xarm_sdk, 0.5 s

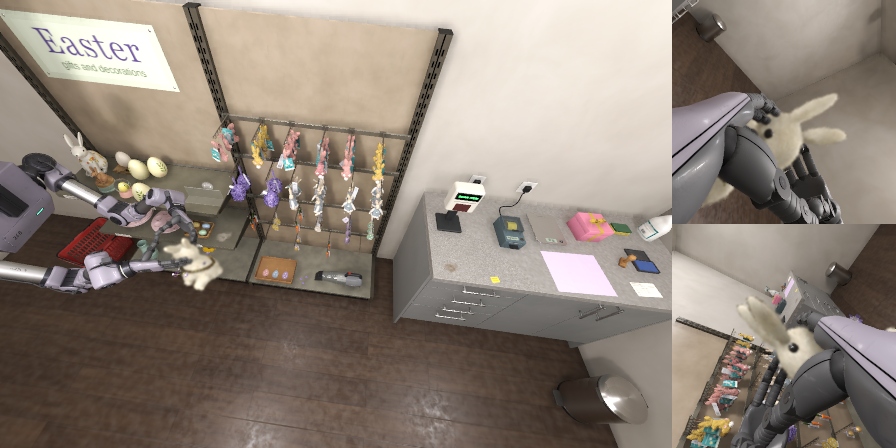R 685 -73 303, 33 94 10, 92 -30 -24, 96, tips 14 -4 124, 30 143 97, 5 153 102, -20 145 97, -44 122 86. L 689 -40 299, -11 -99 9, -97 13 23, 96, tips 15 12 123, 28 -120 114, 5 -125 122, -15 -94 120, -42 -114 94. Base. Camera 1315 -593 1194, 1 60 -80, 100 4 5
right.set_servo_cartesian([685.5, -72.9, 303.1, -67.4, -75.1, -41.5])
right.set_gripper_position(850)
right.move_thumb(14.1, -4.1, 124.4)
right.move_index(30.3, 142.9, 97.0)
right.move_middle(5.0, 153.5, 102.4)
right.move_ring(-20.1, 144.7, 97.2)
right.move_little(-44.2, 121.9, 85.6)
left.set_servo_cartesian([689.0, -39.7, 299.4, 69.2, -75.8, 14.0])
left.set_gripper_position(850)
left.move_thumb(15.1, 12.2, 122.9)
left.move_index(27.6, -119.6, 113.9)
left.move_middle(5.0, -125.3, 121.8)
left.move_ring(-15.0, -93.8, 120.0)
left.move_little(-42.5, -114.3, 94.1)
base.move(0.0, 0.0, 0.0)

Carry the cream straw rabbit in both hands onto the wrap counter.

right.set_servo_cartesian([685.0, -70.2, 304.8, -65.1, -75.1, -42.9])
right.move_thumb(14.0, -3.6, 124.4)
right.move_index(31.2, 143.2, 97.6)
right.move_middle(0.0, 153.8, 101.9)
right.move_ring(-13.2, 141.3, 101.5)
right.move_little(-45.4, 121.8, 85.5)
left.set_servo_cartesian([688.1, -41.9, 298.7, 68.2, -75.5, 14.1])
left.move_thumb(15.0, 11.9, 123.1)
left.move_index(27.3, -118.9, 114.7)
left.move_middle(5.0, -122.9, 123.2)
left.move_ring(-15.0, -93.4, 122.6)
left.move_little(-42.9, -114.8, 93.2)
base.move(17.7, -0.9, 0.1)
